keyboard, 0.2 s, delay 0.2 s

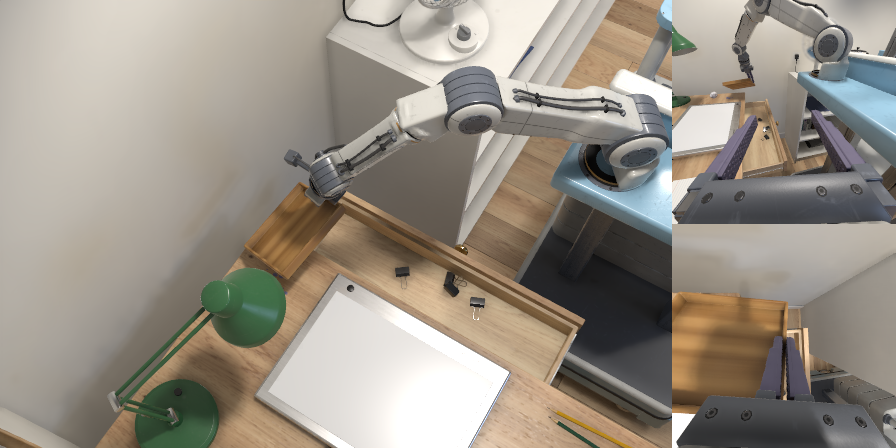R -103 1394 776, -15 92 35, 65 -17 74, 5. L 553 1217 395, -65 18 74, 73 -13 67, 80. Camera 1630, -4 89 45, 100 5 0

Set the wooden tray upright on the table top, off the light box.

R> a10 f14 s12 i3 q2 j6 x5
